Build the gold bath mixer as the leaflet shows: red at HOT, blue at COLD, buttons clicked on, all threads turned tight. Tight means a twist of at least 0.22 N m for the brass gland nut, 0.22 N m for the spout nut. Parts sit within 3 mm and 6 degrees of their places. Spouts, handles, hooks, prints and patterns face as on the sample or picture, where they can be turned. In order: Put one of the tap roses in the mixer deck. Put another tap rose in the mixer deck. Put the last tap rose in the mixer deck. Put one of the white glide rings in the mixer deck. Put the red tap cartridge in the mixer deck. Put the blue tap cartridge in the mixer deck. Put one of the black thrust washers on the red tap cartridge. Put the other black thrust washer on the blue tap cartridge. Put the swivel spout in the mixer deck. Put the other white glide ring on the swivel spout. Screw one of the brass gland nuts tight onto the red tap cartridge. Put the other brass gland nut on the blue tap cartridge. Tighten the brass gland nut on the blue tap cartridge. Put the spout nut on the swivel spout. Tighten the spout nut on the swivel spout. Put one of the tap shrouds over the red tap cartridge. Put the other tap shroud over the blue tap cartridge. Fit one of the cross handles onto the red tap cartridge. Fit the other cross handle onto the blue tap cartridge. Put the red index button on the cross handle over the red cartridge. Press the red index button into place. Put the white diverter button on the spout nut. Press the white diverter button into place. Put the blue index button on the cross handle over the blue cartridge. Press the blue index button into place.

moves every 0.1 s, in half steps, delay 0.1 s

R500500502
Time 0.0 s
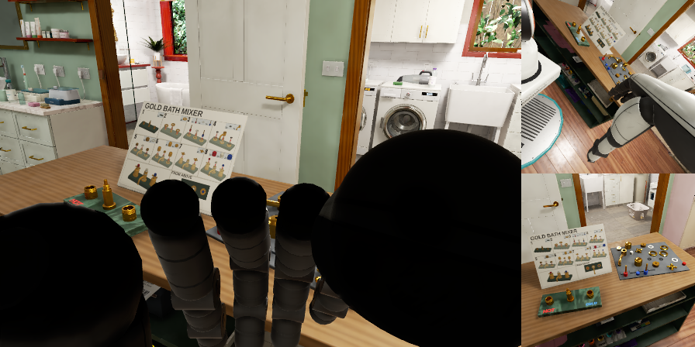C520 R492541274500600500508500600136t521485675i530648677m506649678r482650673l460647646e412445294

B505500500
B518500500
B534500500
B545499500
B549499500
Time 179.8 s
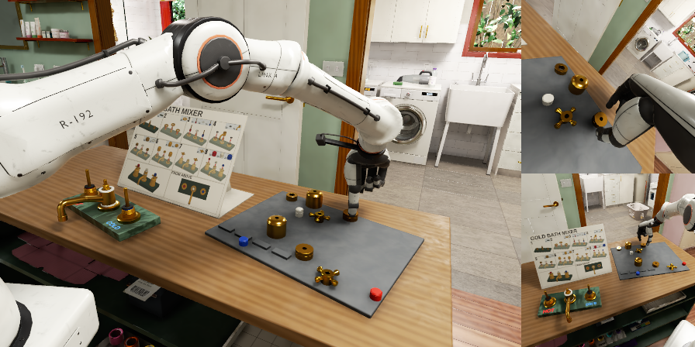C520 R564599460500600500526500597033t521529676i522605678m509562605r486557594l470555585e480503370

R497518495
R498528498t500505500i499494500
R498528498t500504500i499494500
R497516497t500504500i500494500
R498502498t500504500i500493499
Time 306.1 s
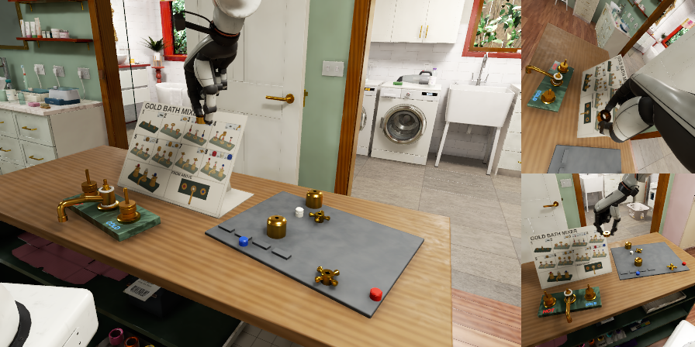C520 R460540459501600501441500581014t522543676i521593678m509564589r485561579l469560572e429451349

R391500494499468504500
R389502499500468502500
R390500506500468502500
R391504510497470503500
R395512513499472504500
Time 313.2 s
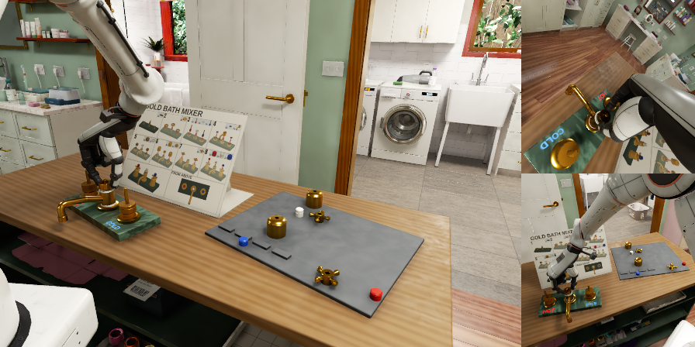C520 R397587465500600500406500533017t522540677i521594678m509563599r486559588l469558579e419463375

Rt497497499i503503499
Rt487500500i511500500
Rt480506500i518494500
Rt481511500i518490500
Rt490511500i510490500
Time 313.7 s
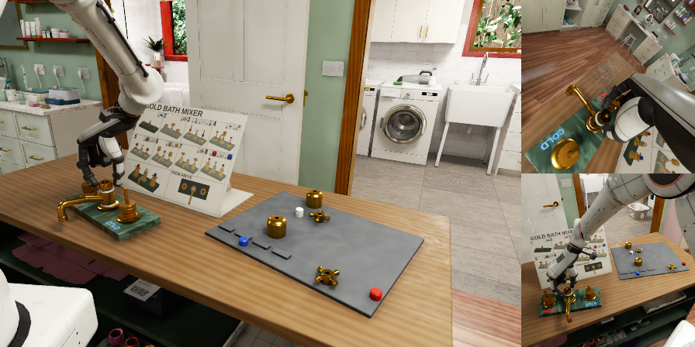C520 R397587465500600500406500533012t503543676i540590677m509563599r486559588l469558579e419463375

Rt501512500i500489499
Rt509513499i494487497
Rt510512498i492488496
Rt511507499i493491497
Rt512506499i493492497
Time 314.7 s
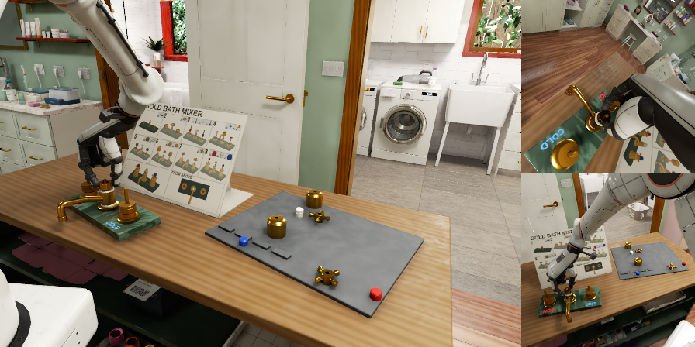C520 R397587465500600500406500533012t513543677i529590677m509563599r486559588l469558579e419463375

Rt513514496i494488496
Rt510515496
Rt503498499i498502500
Rt502496499i500505500
Rt500496500
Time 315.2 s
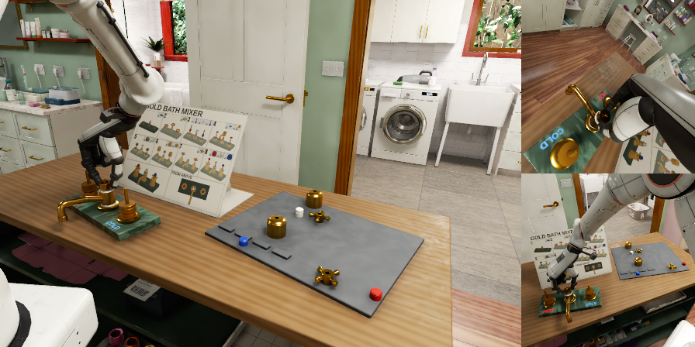C520 R397587465500600500406500533018t522540676i521594677m509563599r486559588l469558579e419463375

Rt492499500i508502500
Rt483504500i516496500
Rt479509500i519491500
Rt485511500i513490500
Rt496511500i503490499
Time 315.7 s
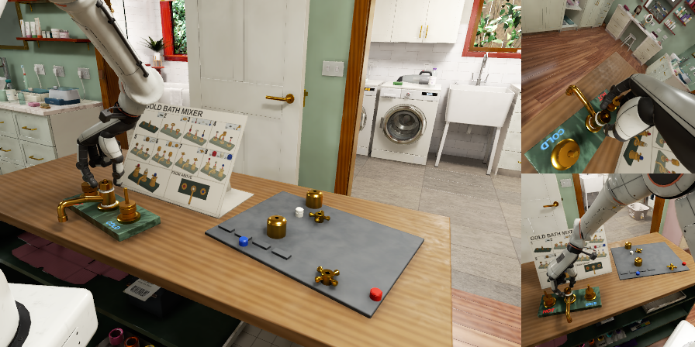C520 R397587465500600500406500533009t500546676i542588677m509563599r486559588l469558579e419463375

Rt507512499i496488498
Rt511512499i493487497
Rt512507500i494491497
Ri494491497
Rt513506499i493492496
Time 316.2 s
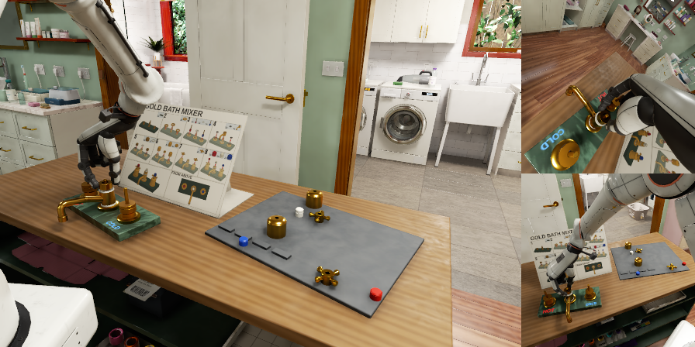C520 R397587465500600500406500533002t503551677i540584677m509563599r486559588l469558579e419463375

Rt514507498i492492496
Rt515507497i490492496
Rt516509497i491491496
Rt516511496i492489496
Rt514513496i493488496
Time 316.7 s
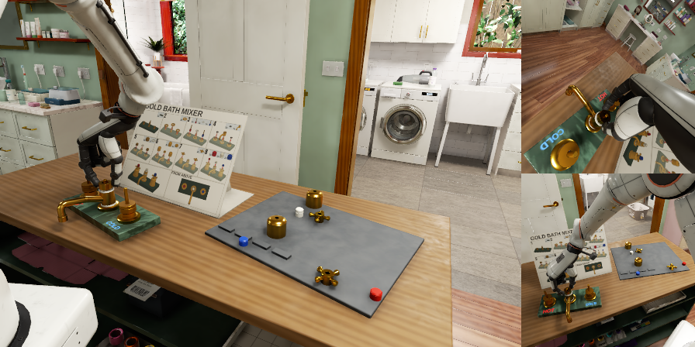C520 R397587465500600500406500533013t515543677i528591678m509563599r486559588l469558579e419463375

Rt512514496
Rt505499500i497501500
Rt503497499i499504500
Rt501496499i499505499
Rt495497499i504503499
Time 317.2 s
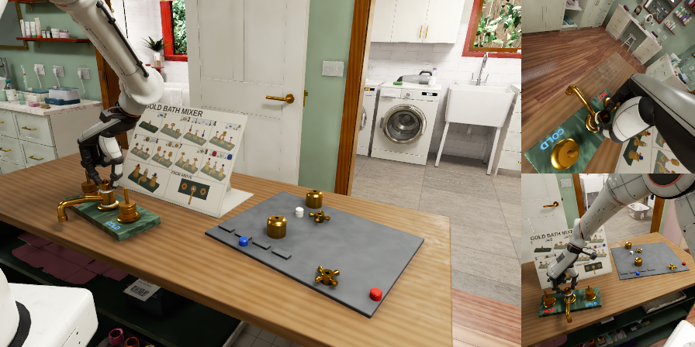C520 R397587464500600500406500533019t523539676i521595677m509563599r486559588l469558579e419463375

Rt486501500i513499500
Rt480507500i519493500
Rt482511500i517489500
Rt492511500i508490500
Rt503512500i498489499
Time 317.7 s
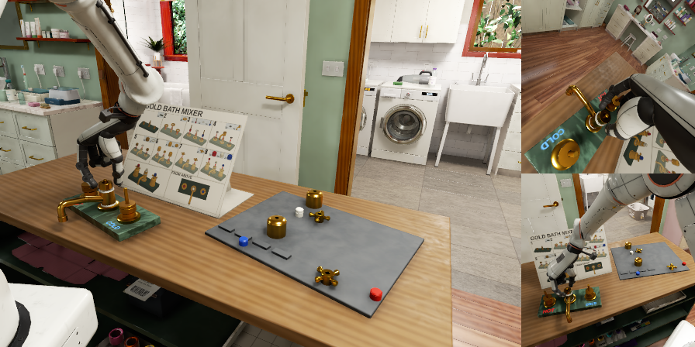C520 R397587465500600500406500533006t499548676i544586677m509563599r486559588l469558579e419463375

Rt510513499i493487497
Rt512508500i493490497
hold
Rt512507499i493491496
Rt513507498i492492496
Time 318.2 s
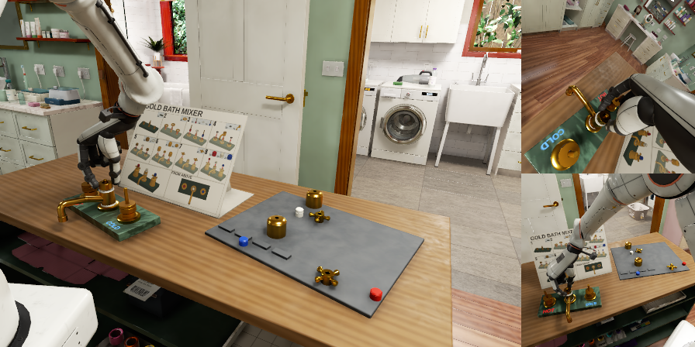C520 R397587465500600500406500533003t503550677i539585678m509563599r486559588l469558579e419463375

Rt515507497i491492495
Rt516508497i491491496
Rt516510497i492489496
Rt514512496i492488496
R501498496t512514496
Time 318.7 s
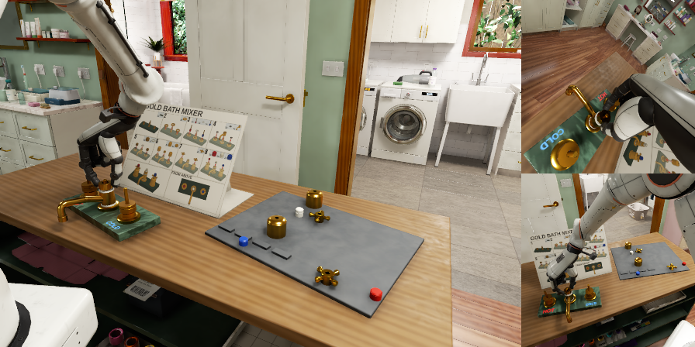C520 R397587465500600500406500533014t518542677i525591677m509563599r486559588l469558579e419463375

Rt506500500i496501500
Rt503498499i498503500
Rt502496499i499505500
Rt498497500i502503500
Rt489499500i509501500
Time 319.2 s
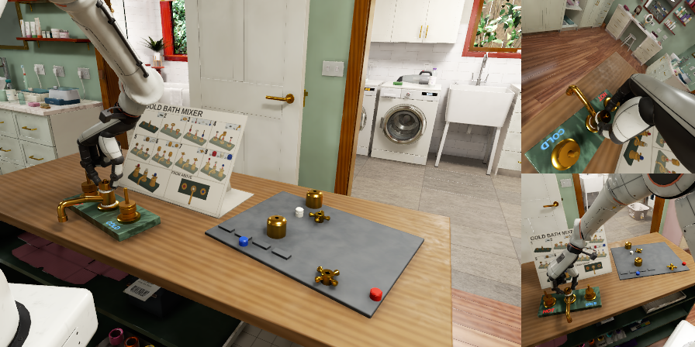C520 R397587464500600500406500533020t523538676i522596677m509563599r486559588l469558579e419463375

Rt481505500i517495500
Rt480510500i519490500
Rt488511500i512490499
Rt499511499i502490498
Rt508512499i494488497
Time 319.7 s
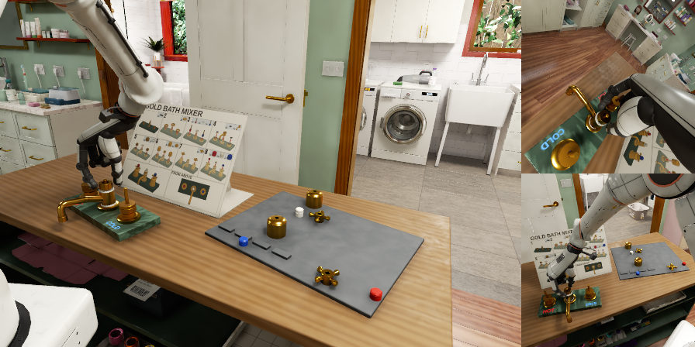C520 R397587464500600500406500533003t500550676i543584676m509563599r486559588l469558579e419463375

Rt510512499i492487497
Rt511507500i493491498
Rt512507499
Rt513507498i493492496
Rt514508498i492492496
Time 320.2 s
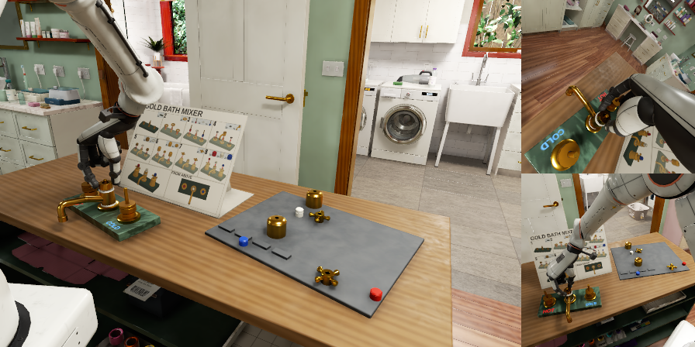C520 R397587465500600500406500533005t505548677i538585678m509563599r486559588l469558579e419463375

Rt515509497i491492495
Rt515510497i491491496
Rt514512496i491489496
Rt513513496
Rt511514496i497487497
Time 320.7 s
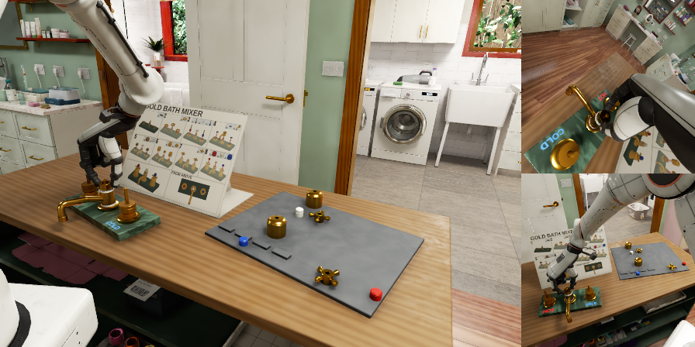C520 R397587465500600500406500533014t519542677i523591677m509563599r486559588l469558579e419463375

Rt504499499i498502500
Rt502496499i498505500
Rt500496500i499505500
Rt493498500i506502500
Rt484502500i515497500
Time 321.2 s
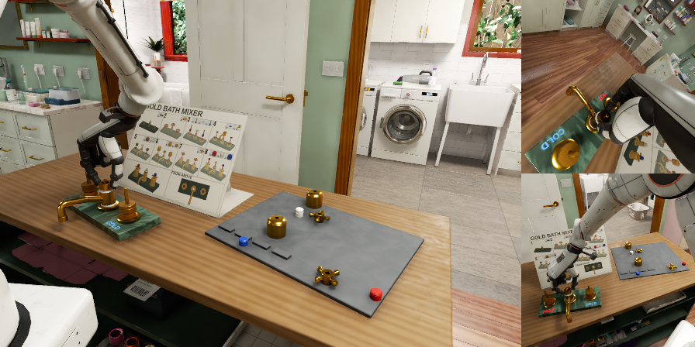C520 R397587464500600500406500533021t521538676i523596677m509563599r486559588l469558579e419463375

Rt479508500i519492500
Rt483511500i515490500
Rt495511500i506490499
Rt505512499i497489497
Rt511513498i493487496
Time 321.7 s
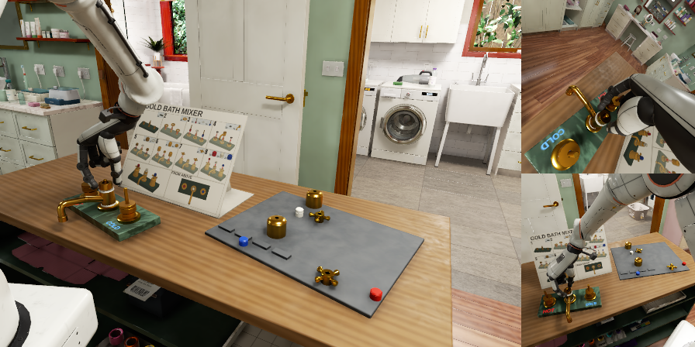C520 R397587464500600500406500533001t501551676i542583677m509563599r486559588l469558579e419463375

Rt512508500i494491498
Rt512506500i494491498
Rt512506499i493492497
Rt513507498i492492496
Rt514508497i491492495
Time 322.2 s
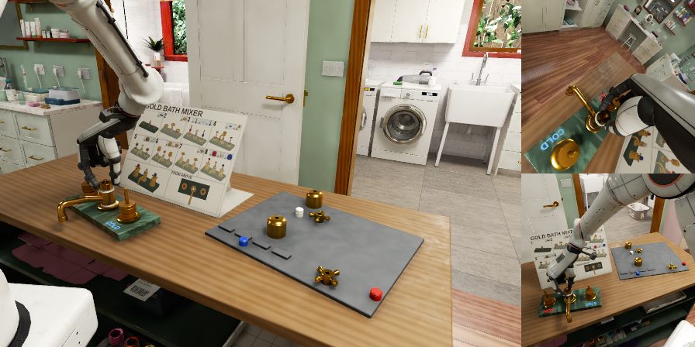C520 R397587465500600500406500533006t506547677i537586678m509563599r486559588l469558579e419463375

Rt515509497i491491496
Rt515511496i491490496
Rt514513496i492489496
Rt512514496
Rt506500499i497501500
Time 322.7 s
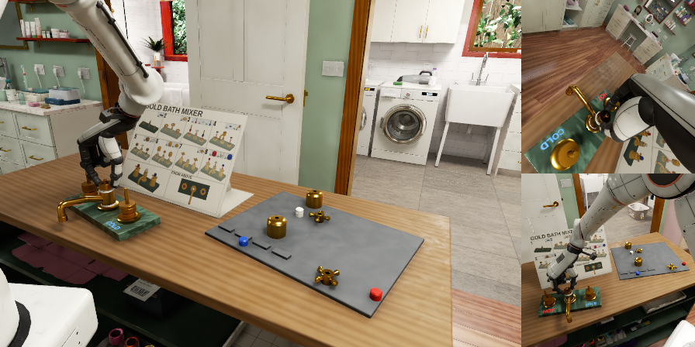C520 R397587465500600500406500533014t520542677i522591677m509563599r486559588l469558579e419463375

Rt503497499i499504500
Rt502496499i499505500
Rt496497500i503503500
Rt487501500i511500500
Rt480506500i518494500
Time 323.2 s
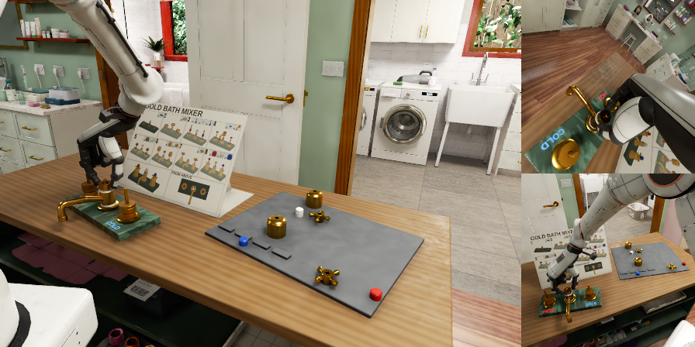C520 R397587464500600500406500533021t517538676i527596677m509563599r486559588l469558579e419463375

Rt481511500i518490500
Rt490511500i510490499
Rt501512500i500489499
Rt509513499i493488497
Rt510512499i492488497
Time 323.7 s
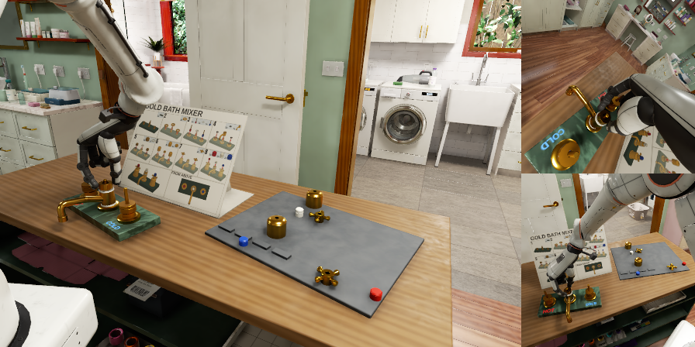C520 R397587464500600500406500533000t501552676i542583677m509563599r486559588l469558579e419463375

Rt512507500i494491497
Rt513506499i494492497
Rt514506498i493492496
Rt514507498i491492496
Rt515508497i491492496
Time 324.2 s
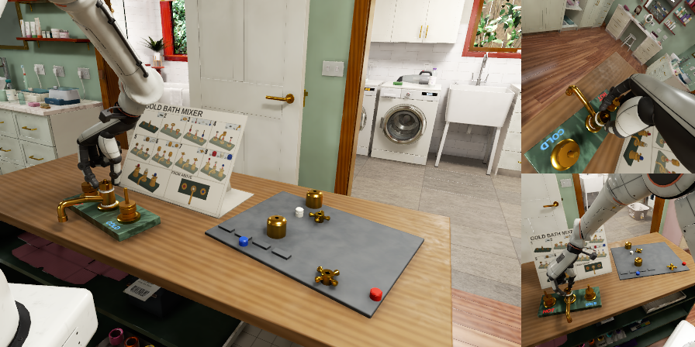C520 R397587465500600500406500533007t507547677i535587677m509563599r486559588l469558579e419463375

Rt515510497i491491496
Rt515512496i492489496
Rt513514496i494488496
Rt511515496
R501498496t504499499i498502500
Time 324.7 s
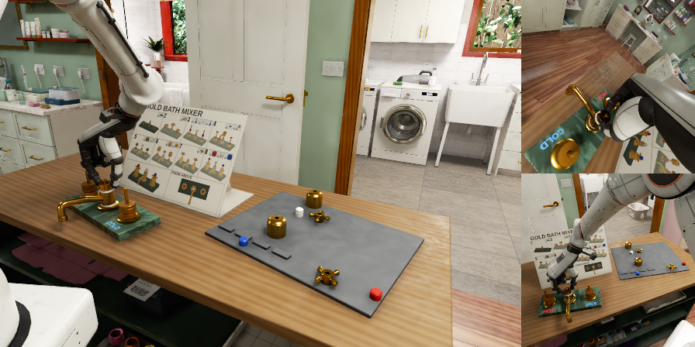C520 R397587465500600500406500533014t521542677i521592677m509563599r486559588l469558579e419463375

Rt502496499i499505500
Rt500496500i501504500
Rt492498500i508502500
Rt483503500i516497500
Rt479509500i519491500
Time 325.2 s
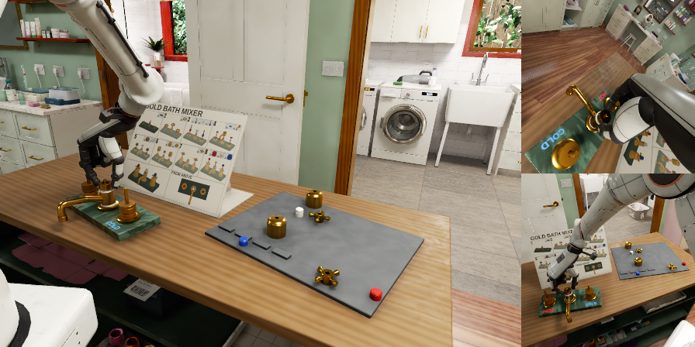C520 R397587464500600500406500533020t513538676i531595677m509563599r486559588l469558579e419463375

Rt485511500i513490500
Rt496511500i503490499
Rt507513499i496488497
Rt511513498i493487496
Rt512507499i494490497
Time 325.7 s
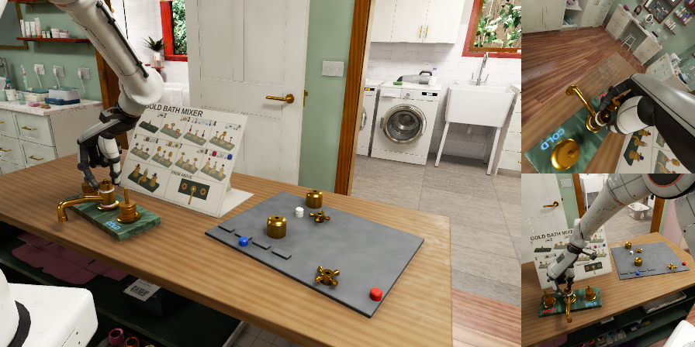C520 R397587465500600500406500533000t502552676i542583677m509563599r486559588l469558579e419463375

R500498498i493491497
Rt513506499i493492497
Rt514507498i492492496
Rt515508497i491492496
Rt516509497i491491496
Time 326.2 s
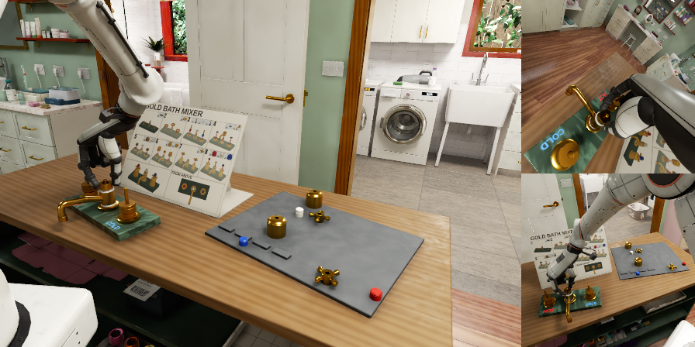C520 R397587465500600500406500533009t508545676i534589677m509563599r486559588l469558579e419463375

Rt515511496i491489496
Rt514513496i493488496
Rt511514496
Rt505500500i498501500
Rt503497500i499504500
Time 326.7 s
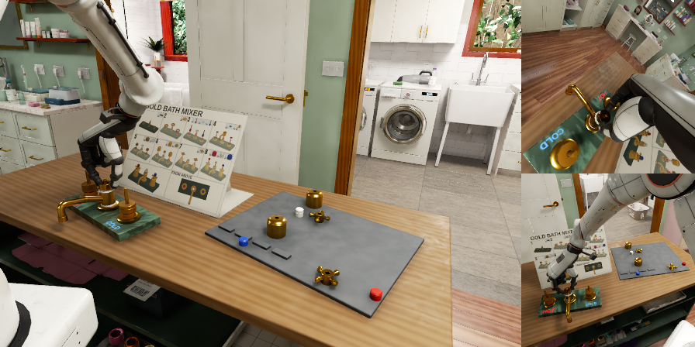C520 R397587465500600500406500533015t521541677i522592677m509563599r486559588l469558579e419463375

Rt502496500i499505500
Rt495497500i504503500
Rt486501500i513499500
Rt480507500i519493500
Rt482511499i517490499
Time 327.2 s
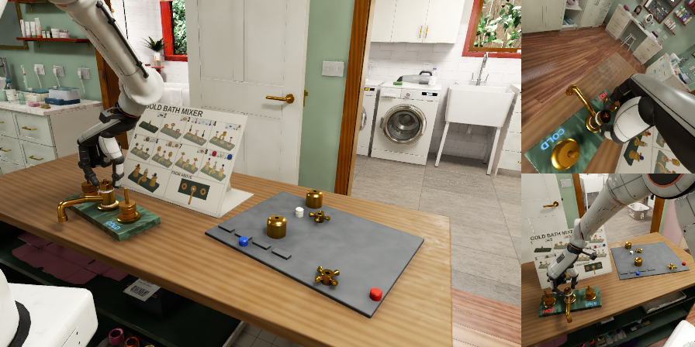C520 R397587465500600500406500533017t508540677i535594678m509563599r486559588l469558579e419463375

Rt492511499i508490499
Rt502512499i498489498
Rt510513499i493487497
Rt512508500i493490498
hold
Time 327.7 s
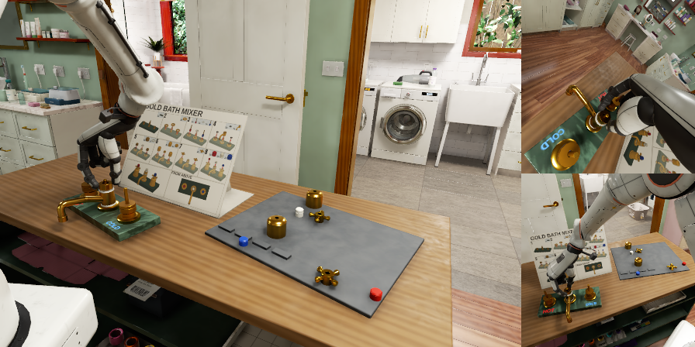C520 R397587465500600500406500533001t502551676i541584677m509563599r486559588l469558579e419463375

Rt512507499i493491497
Rt513507498i492492496
Rt515507497i491492495
Rt516509497i491491495
Rt516510497i492490496
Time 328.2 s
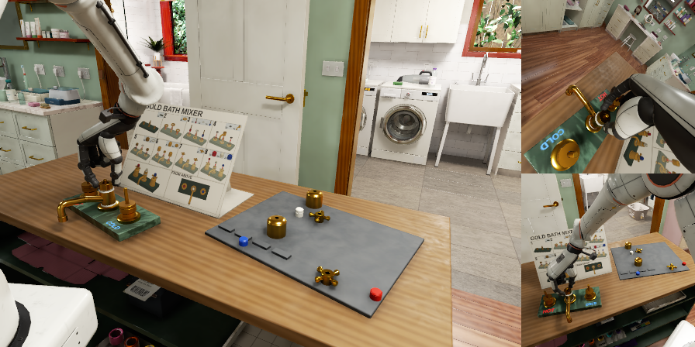C520 R397587465500600500406500533011t511544676i532590677m509563599r486559588l469558579e419463375

Rt514512496i492488496
Rt512514496
Rt506500499i496501500
Rt503498499i499503500
Rt502496500i499505500
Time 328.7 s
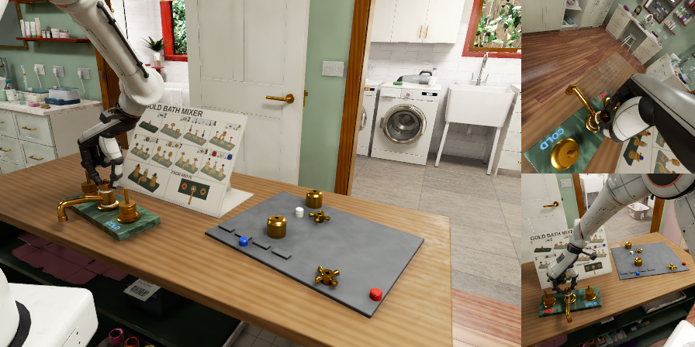C520 R397587465500600500406500533017t522540676i522594677m509563599r486559588l469558579e419463375

Rt498497500i502503500
Rt489499500i509501500
Rt481505500i517495500
Rt480510500i518490500
Rt488511500i512490500
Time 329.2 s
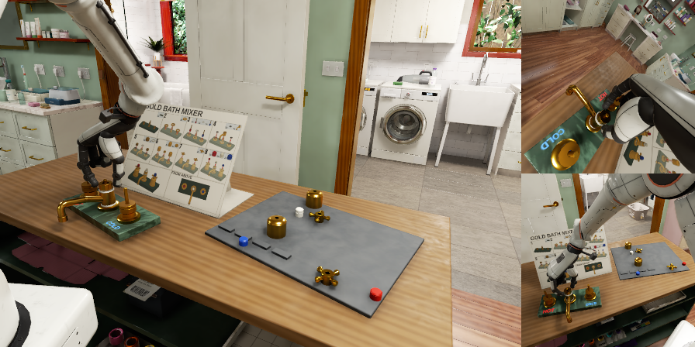C520 R397587465500600500406500533013t504543677i539591677m509563599r486559588l469558579e419463375

Rt499511500i502490499
Rt508512499i495488497
Rt510512498i492487496
Rt511507500i493491497
Rt512506500i493491497
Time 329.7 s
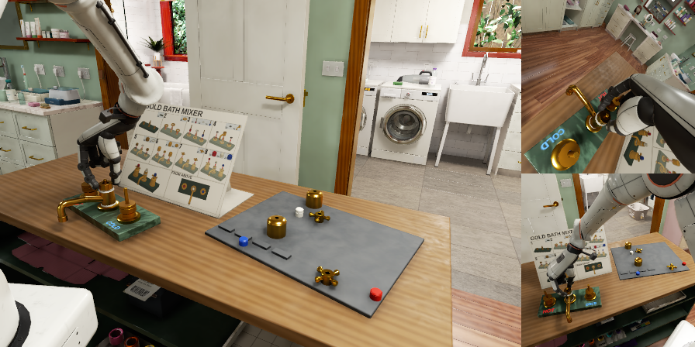C520 R397587464500600500406500533001t502551676i540584677m509563599r486559588l469558579e419463375

Rt513507499i493492497
Rt514507498i492492496
Rt515508497i491491496
Rt515510496i491490495
Rt514512496i492489496
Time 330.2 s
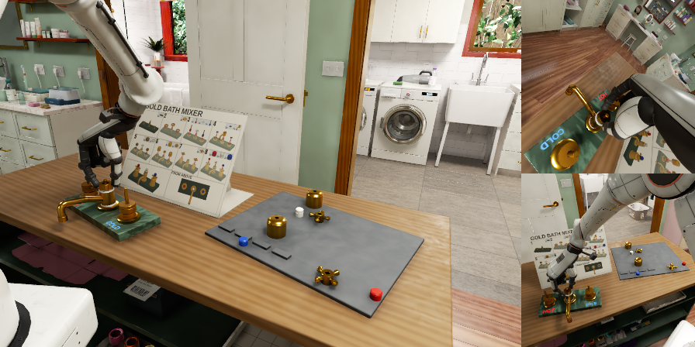C520 R397587465500600500406500533012t513544677i530590678m509563599r486559588l469558579e419463375

R501498496t513513496i494488496
hold
Rt504499499i497502500
Rt502496499i498505500
Rt500496500i499505500
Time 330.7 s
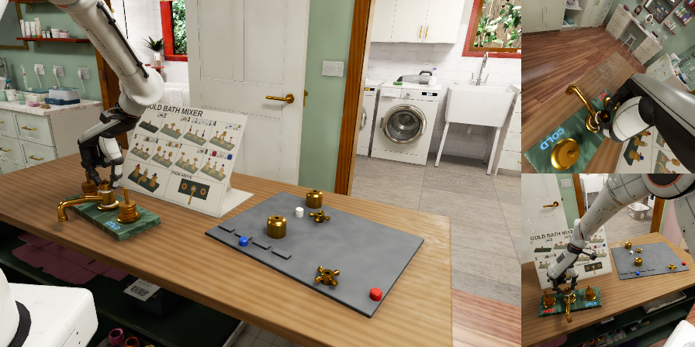C520 R397587464500600500406500533017t523540676i521594677m509563599r486559588l469558579e419463375

Rt493498500i506502500
Rt485502500i515497500
Rt480508500i519492500
Rt483511500i515490500
Rt494511500i506490499
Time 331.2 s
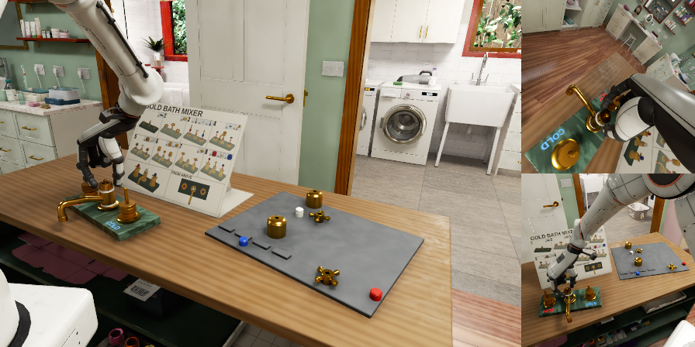C520 R397587464500600500406500533010t501545677i542589678m509563599r486559588l469558579e419463375

Rt505512499i497489498
Rt511513499i493487497
Rt512508500i494491497
Rt512507500i494491497
Rt512507498i493492496
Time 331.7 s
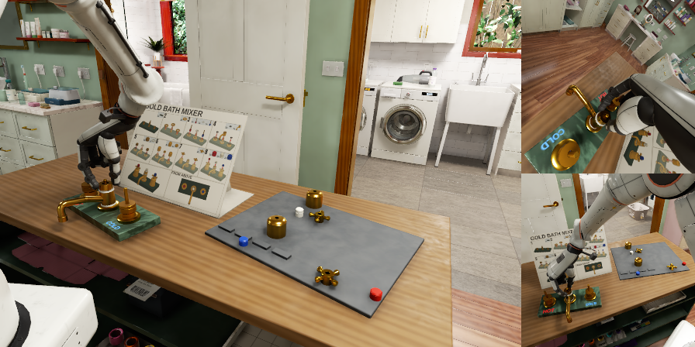C520 R397587465500600500406500533002t504550677i540584677m509563599r486559588l469558579e419463375

Rt513507498i492492496
Rt514508497i491492496
Rt515509497i491491496
Rt515511496i491490496
Rt514512496i492489496
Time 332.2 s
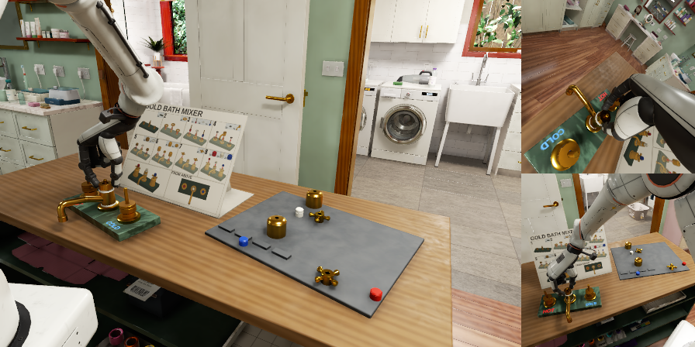C520 R397587465500600500406500533012t514543677i528591677m509563599r486559588l469558579e419463375

Rt512514496
Rt506500500i497501500
Rt503497499i498504500
Rt502496500i499505500
Rt497497500i503503500
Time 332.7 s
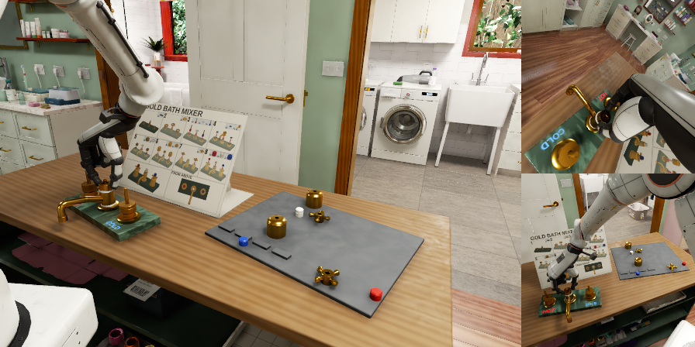C520 R397587464500600500406500533019t523539676i521595677m509563599r486559588l469558579e419463375

Rt487500500i511500500
Rt480506500i518494500
Rt481511500i518490500
Rt490511499i510490499
Rt501512499i500489498
